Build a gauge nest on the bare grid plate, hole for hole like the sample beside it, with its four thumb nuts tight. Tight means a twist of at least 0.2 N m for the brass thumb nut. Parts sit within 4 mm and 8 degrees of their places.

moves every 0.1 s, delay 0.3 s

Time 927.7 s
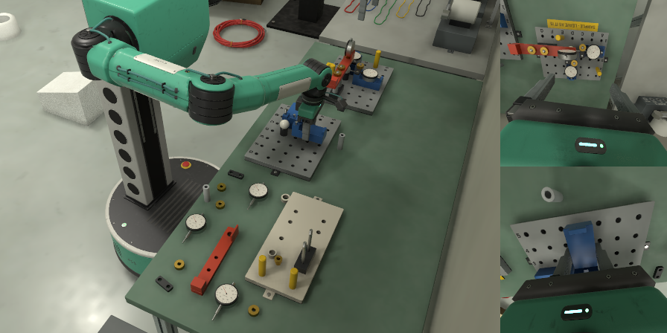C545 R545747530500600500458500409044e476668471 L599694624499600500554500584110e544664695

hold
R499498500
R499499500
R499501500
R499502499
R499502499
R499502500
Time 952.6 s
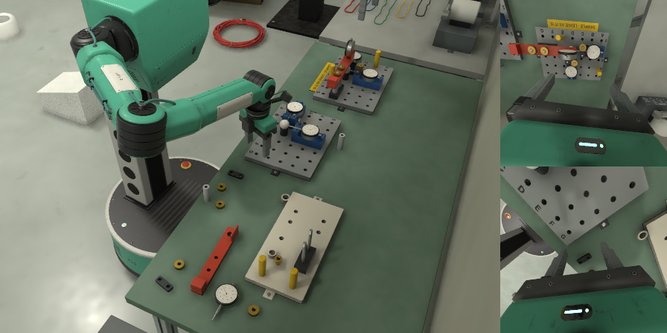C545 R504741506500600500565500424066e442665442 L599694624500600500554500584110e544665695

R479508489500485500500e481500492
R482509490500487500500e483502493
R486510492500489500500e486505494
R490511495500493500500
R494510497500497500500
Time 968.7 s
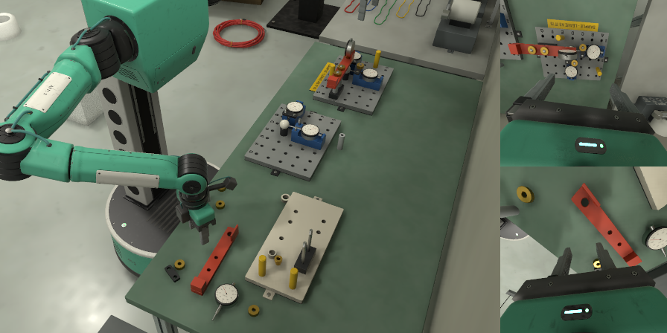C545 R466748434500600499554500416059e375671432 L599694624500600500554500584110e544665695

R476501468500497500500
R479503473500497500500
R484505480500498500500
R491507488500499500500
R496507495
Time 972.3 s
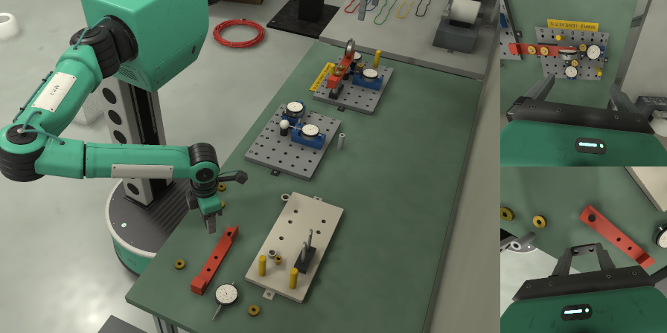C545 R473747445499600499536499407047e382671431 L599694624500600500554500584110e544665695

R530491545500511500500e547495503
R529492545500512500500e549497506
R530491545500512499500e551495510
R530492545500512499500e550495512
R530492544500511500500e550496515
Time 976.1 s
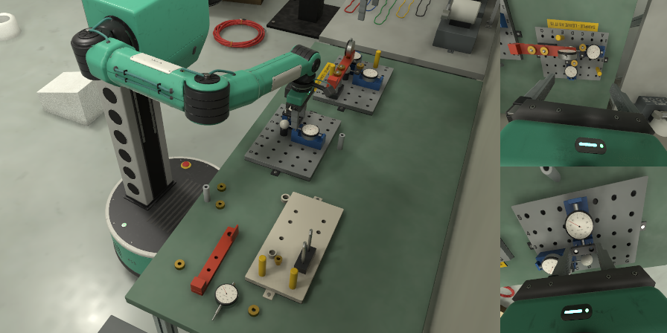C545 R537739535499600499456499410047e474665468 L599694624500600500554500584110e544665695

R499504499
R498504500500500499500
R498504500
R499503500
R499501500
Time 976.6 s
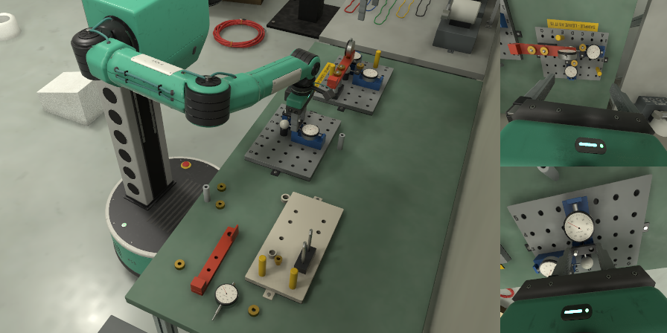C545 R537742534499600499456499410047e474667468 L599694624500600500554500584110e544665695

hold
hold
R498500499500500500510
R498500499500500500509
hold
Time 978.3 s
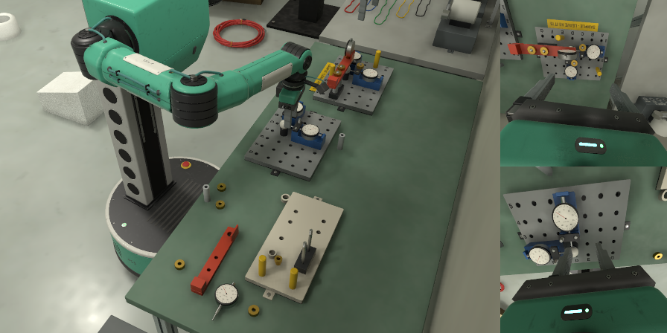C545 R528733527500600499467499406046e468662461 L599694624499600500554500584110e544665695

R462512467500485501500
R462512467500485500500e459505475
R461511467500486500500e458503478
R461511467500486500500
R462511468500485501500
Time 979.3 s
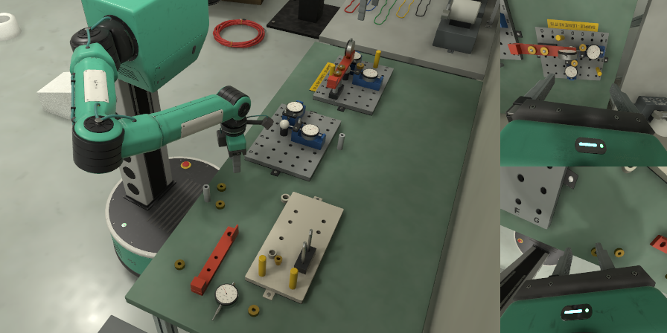C545 R487744492500600500522500403046e421667433 L599694624499600500554500584110e544665695

R493509495500498500500
R497505498
hold
hold
hold
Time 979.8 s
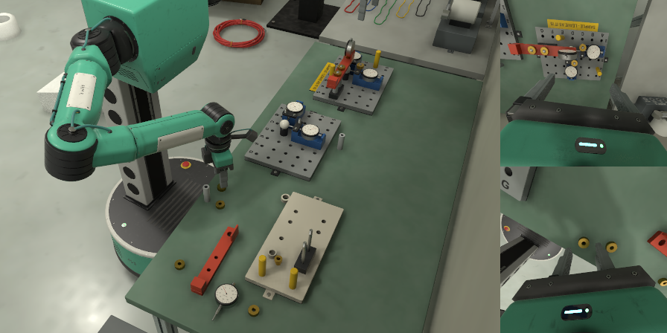C545 R478750485500600500533500406046e407670431 L599694624499600500554500584110e544665695

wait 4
R499506501
R499512501
R499515500
R499515500
R499512500
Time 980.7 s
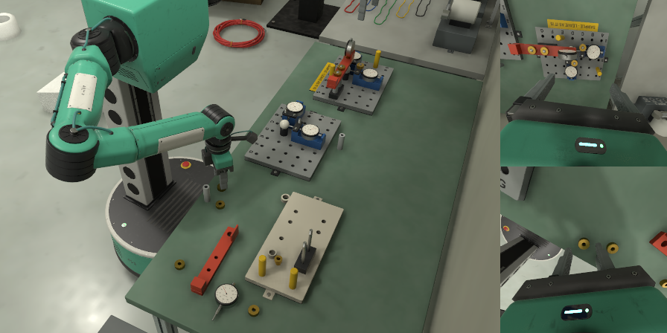C545 R479753485500600500533500406046e407671431 L599694624500600500554500584110e544665695

R499507500
R499503500
hold
hold
R499499500499500500468
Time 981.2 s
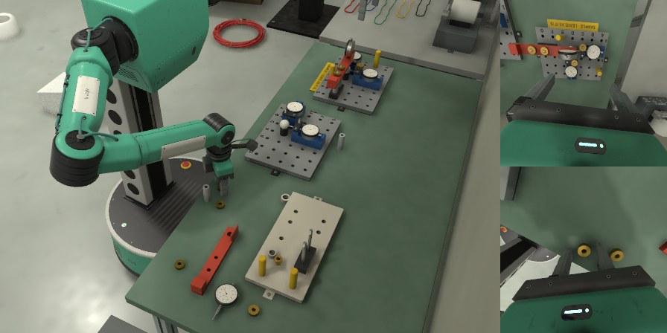C545 R479759485500600500533500406046e408674431 L599694624500600500554500584110e544665695

hold
R499500500500500500500
hold
hold
hold
R500492501500499500500
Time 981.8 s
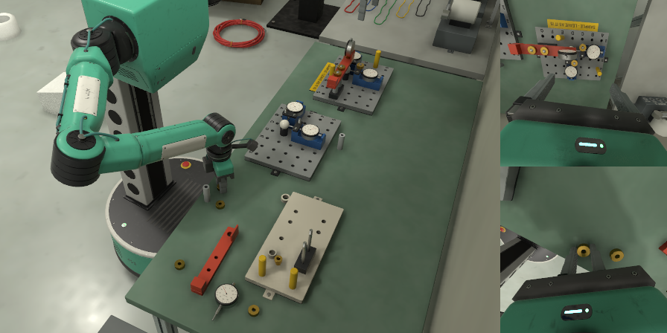C545 R479759485500600499533500406025e409674431 L599694624500600500554500584110e544665695

R502484505500498500500
R509480515500495500500e518489503
R517478526500492500500e532489506
R525480534500489500500e545490511
R528483539500487500500e551490515
R529483541500486500500
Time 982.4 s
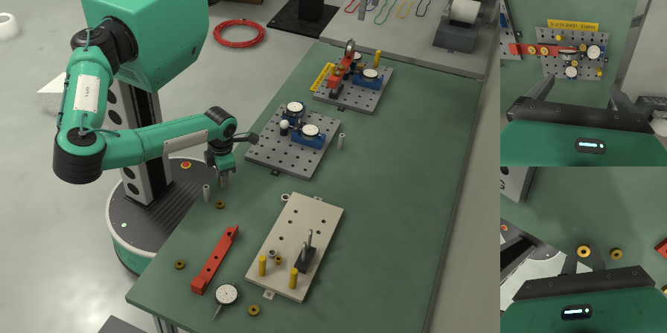C545 R481754488500600500537500407025e412672431 L598694624500600500554500584110e544665695

R528484542501486500500
R528485541501486499500
R528485541500486499500
R528484541500486500500e544492529
R529484541500486500500e541492530
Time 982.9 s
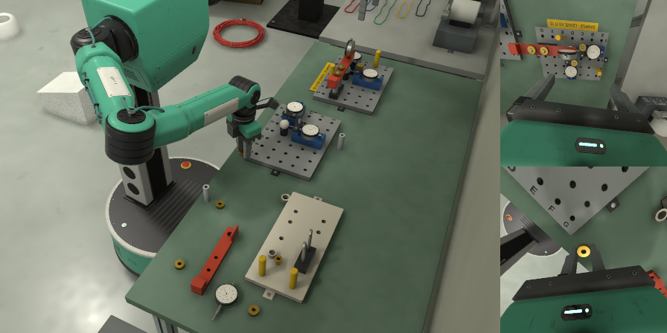C545 R497744509499600500558500418025e438667440 L599694624499600500554500584110e544665695

R529484540500487499500e538494532
R528485540501487499500e535495533
R527487540501487500500
R526489538500487500500
R522497531500489499500
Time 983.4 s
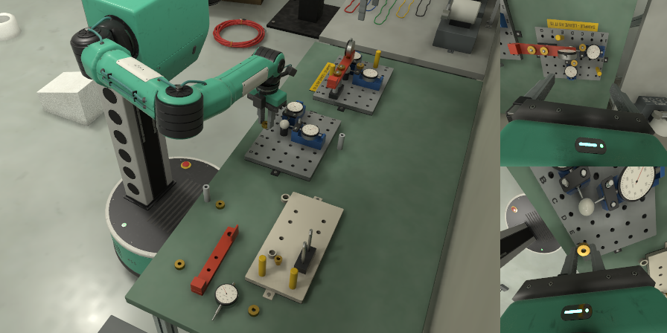C545 R514736531500600499577500437024e462663456 L599694624500600500554500584110e544665695

R516505524500492499500
R509509514501495499500
R503510505
R500506500
hold
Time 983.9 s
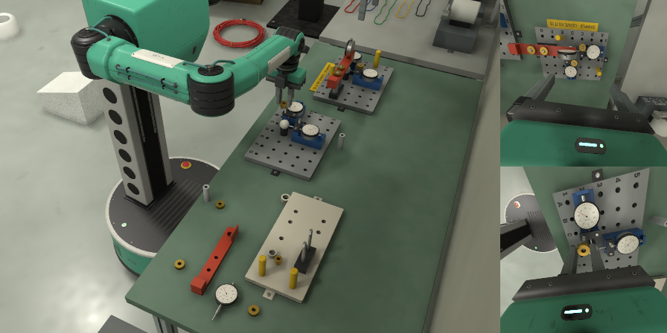C545 R527733550499600499589500455024e478663473 L599694624499600500554500584110e544665695

hold
hold
R498500500
R498501499499500500500
R498503499
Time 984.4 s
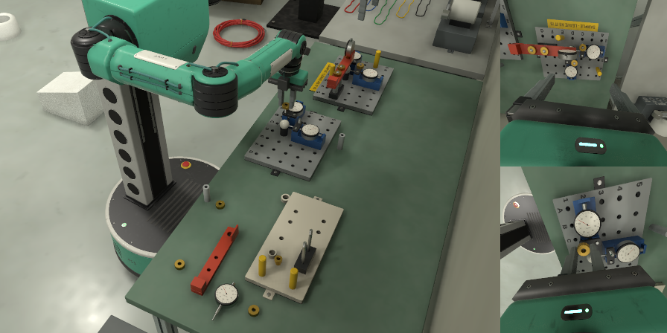C545 R529736551500600500590500456024e479665474 L599694624500600500554500584110e544665695

R499504499
R499504500
R499498500
hold
hold
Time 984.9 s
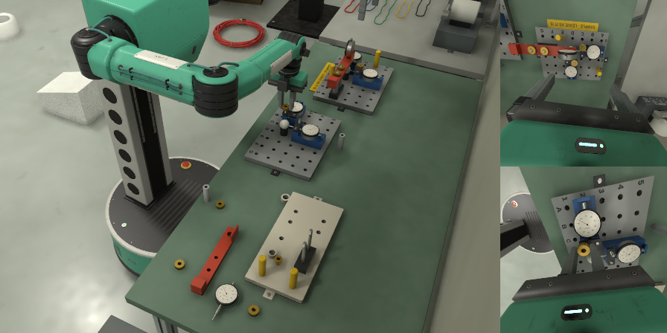C545 R528738551500600499590500456024e479665474 L599694624500600500554500584110e544665695

R498499500
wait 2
R499500500
R499502500
R499503500
R499505500
R499504500
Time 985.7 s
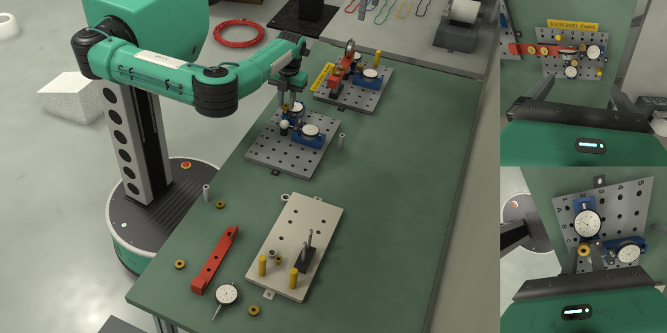C545 R528737551500600499590500456024e479665474 L599694624500600500554500584110e544665695

R499503500
R499503501
R499503501
R499504501
hold
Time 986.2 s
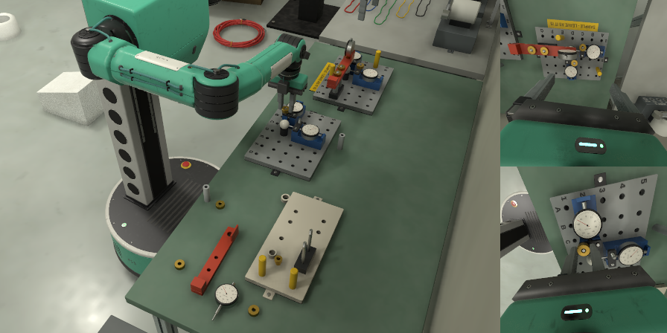C545 R528739551500600499590500456024e479666474 L599694624500600500554500584110e544665695

R499499500
hold
hold
hold
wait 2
R499499501500520500500
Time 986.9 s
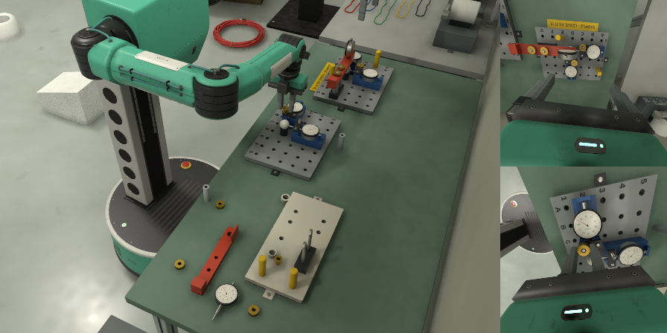C545 R528739551500600499590500456024e479667474 L599694624500600500554500584110e544665695

R499499501500540500500
R499499501500547499500
R499499501500548499500
R499499501500548499500
R499499501500548499500
R499499501500548499500
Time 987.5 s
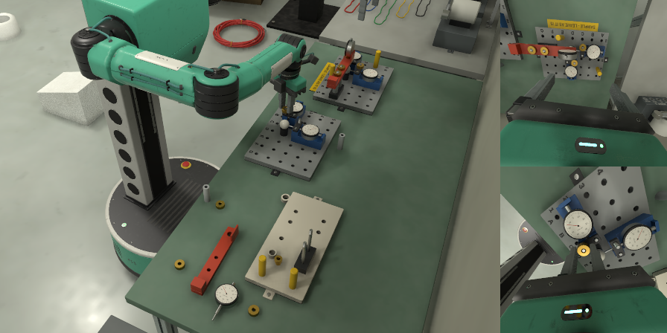C545 R528739551499600499560499420024e479666475 L599694624500600500554500584110e544665695

R499499501500549500500
R499499501500549500500
R499499501500548500500e502495504
R499499501500548500500
R499499501500548499500
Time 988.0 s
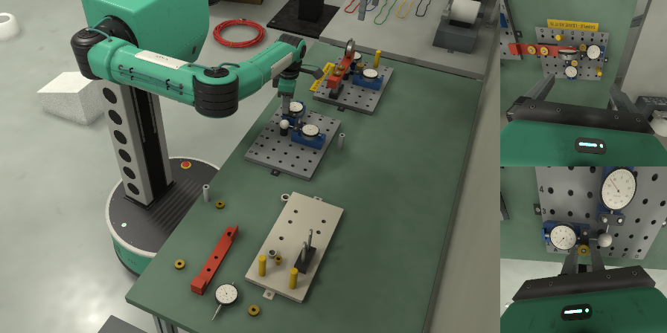C545 R528739551499600499473499404024e479665475 L599694624500600500554500584110e544665695

R499499501500548500500
R499499501500545500500
R499499502500528500500
R499499502500510500500
hold
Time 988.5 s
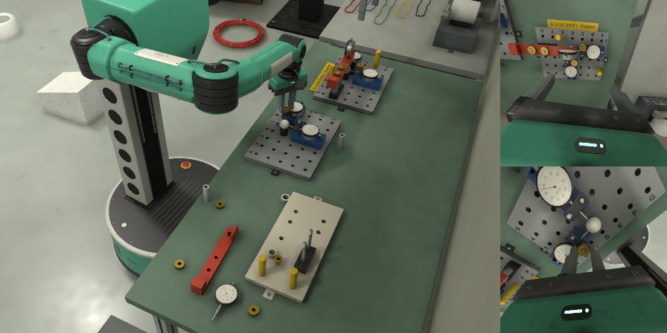C545 R528739551499600500408499462024e479663475 L599694624500600500554500584110e544665695

hold
R499499500
hold
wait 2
R499499500
hold
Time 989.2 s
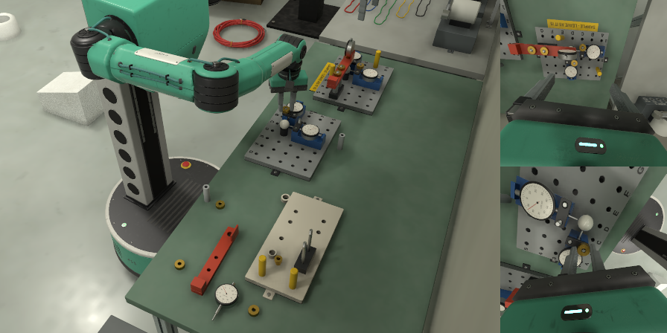C545 R528740551499600500401499486024e479663475 L599694624500600500554500584110e544665695

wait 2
R499499500500500500510
R499499500500500500507
hold
R498500500500495500500
R498502500500487500500
R498503500500473500500
R498501500500458500500
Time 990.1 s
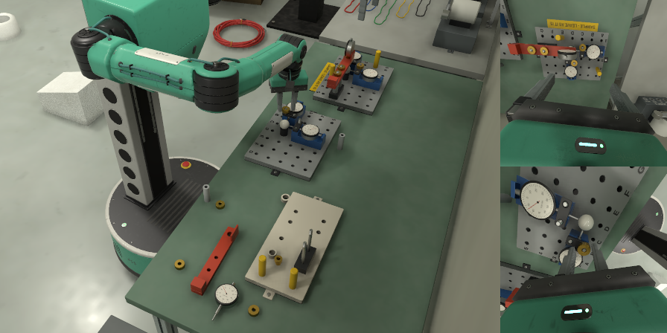C545 R529739551499600500401499485031e479663475 L599694624499600500554500584110e544665695

R499499500500450500500
R499499500500447500500
R499499500501447500500
R498499500501447500500
R498499499500448499500e500501500
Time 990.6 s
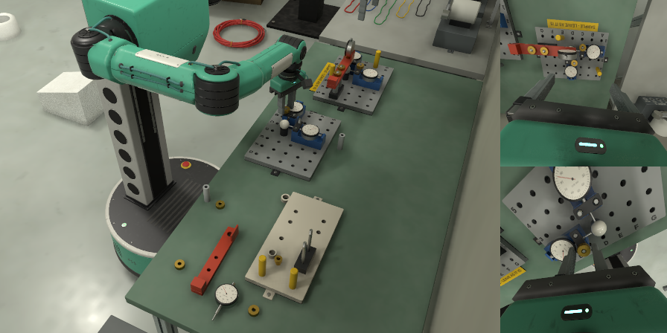C545 R528740551499600499434498425031e479665475 L599694624500600500554500584110e544665695

R499499499500447499500
R499499499500447500500
R499500500500448501500
R499499500500447500500
R499499500501447500500
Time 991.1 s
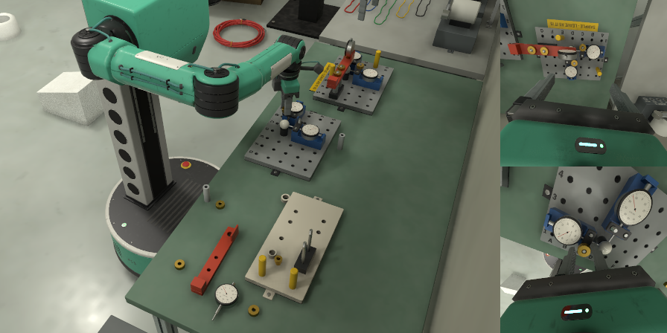C545 R528740551500600499529499404031e479666475 L599694624500600500554500584110e544665695

R498499499501447500500
R498499499500447500500e500499500
R499499500500448500500
R499499501500448500500
R499499500500447500500
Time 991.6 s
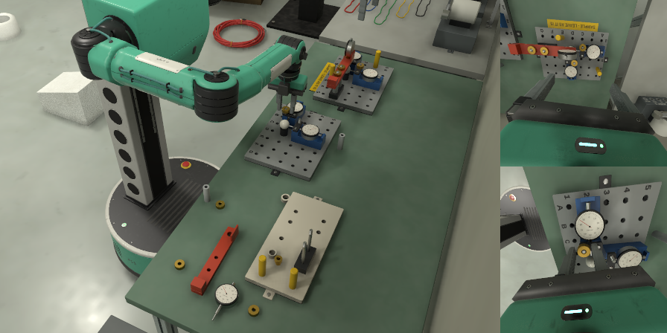C545 R528741551500600499596500473031e479668474 L599694624500600500554500584110e544665695

R499499499501447500500
R498499499501447501500
R498500500500447500500
R499500500500447500500
R499499500500447500500
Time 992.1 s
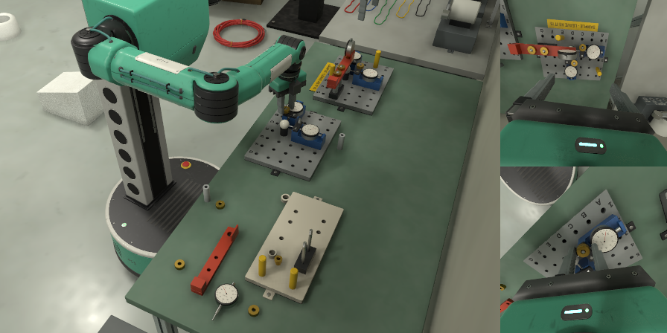C545 R528740551500600500574500567031e479669474 L599694624499600500554500584110e544665695

R499499500500447500500e502499503
R498499500500448500500
R498499499500462500500
R499499499500483500500
hold
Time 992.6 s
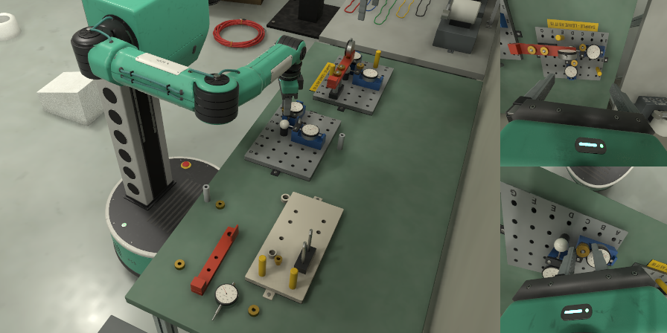C545 R528741551499600500482500598031e479670474 L599694624500600500554500584110e544665695

R499499500500500500482
R498499500
hold
hold
hold
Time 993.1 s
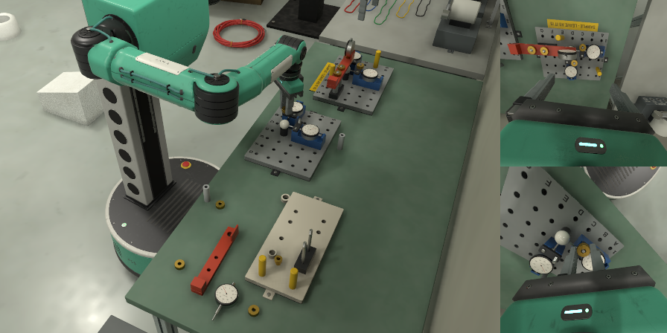C545 R529741551499600500458500591025e479670474 L599694624499600500554500584110e544664695

R498499500500514500500
R498499500500537500500
R498499500500551500500
R498499500500554500500
R498499500500554500500
R498499500499555500500
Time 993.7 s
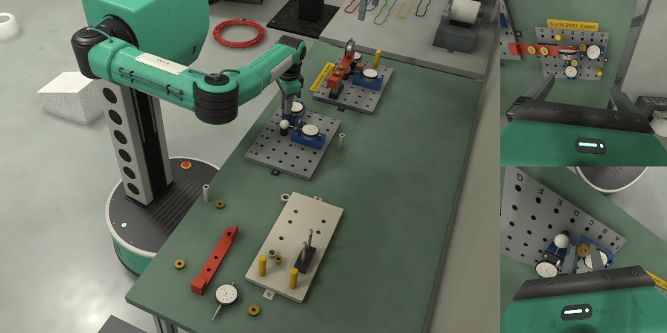C545 R528741551499600500484500599024e479670474 L599694624500600500554500584110e544664695

R498499501499554500500e501496502
R498499501500554500500
R499499501500555500500
R499499501500555500500
R498499501500554500500
